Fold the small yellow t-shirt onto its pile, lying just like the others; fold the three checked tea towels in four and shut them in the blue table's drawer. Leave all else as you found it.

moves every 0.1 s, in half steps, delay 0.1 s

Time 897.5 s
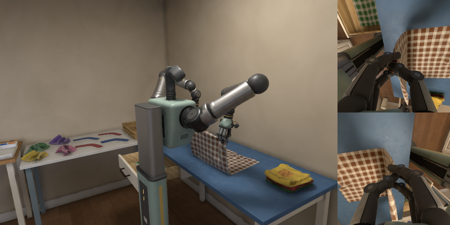C512 R582623587481598493417481448000t500502641i523496641m500516649r477497642e606528521 L539614655485598487594519530000t500498640i523506641m500486649r477504643e491522709

R491542496497500503500 L492544498501484504500
R495546497e516520518 L494546499501482504500
R500546500500500500500e514518518 L498546500502486500500
R503542503503500495500e513518515 L503544503505490497500
R513538507506500491500e511516513 L514540509506494493500
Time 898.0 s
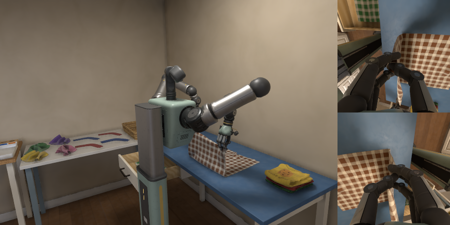C512 R581635587481598492417480448000t500502641i523496641m500516649r477497642e610533525 L539627655484598487589520542000t500498640i523506641m500486649r477504643e497528711

R520536511507502487500 L525536516507498487500
R525532514508502485500 L530534519509500486500e519508498
R527528517509500486500 L530532519509500486500e519506496
R529524517509500486500 L530528519508500485500
R529522517509500486500 L532526520508498485500
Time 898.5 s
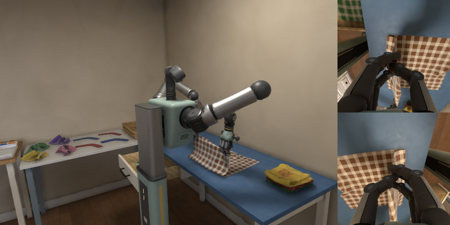C512 R589644591493600500415494448000t500502641i523496641m500516649r477497642e613537528 L548636660496600494590506544000t500498640i523506641m500486649r477504643e502531711

R529520517508500485500 L534524522509498486500
R531520518508502485500 L534524522509500486500
R531520518509502486500e511524507 L536522523509500486500
R531518518509500486500e514534501 L536522523508498485500
R531518518507500487500e513530505 L534522522507498487500
